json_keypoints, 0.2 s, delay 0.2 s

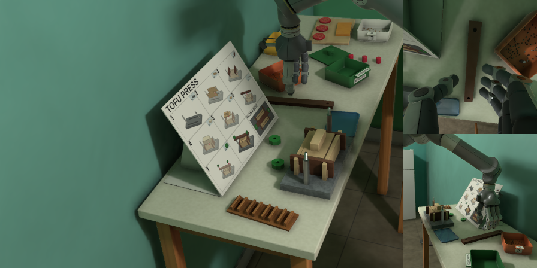R 711 -284 83, -1 0 -100, 23 -97 0, 49, tips 0 -37 175, 30 35 178, 0 35 178, -30 35 178. Base. Camera -20 1197 1015, 51 -66 -55, -83 -54 -12
{"arm": {"points": [712.5, -283.8, 203.0, 703.1, -250.2, 83.2, 719.3, -316.9, 82.9], "thumb": [0.0, -37.0, 175.5], "index": [30.3, 35.1, 178.3], "middle": [0.0, 34.9, 178.1], "ring": [-30.3, 34.8, 177.8]}, "base": [0.0, 0.0, 0.000]}

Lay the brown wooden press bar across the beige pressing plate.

{"arm": {"points": [712.3, -284.5, 167.4, 704.7, -251.4, 47.3, 719.2, -318.3, 47.4], "thumb": [0.0, -37.1, 175.4], "index": [30.3, 34.6, 178.2], "middle": [0.0, 34.6, 178.0], "ring": [-30.3, 34.7, 177.7]}, "base": [0.1, 0.0, 0.000]}
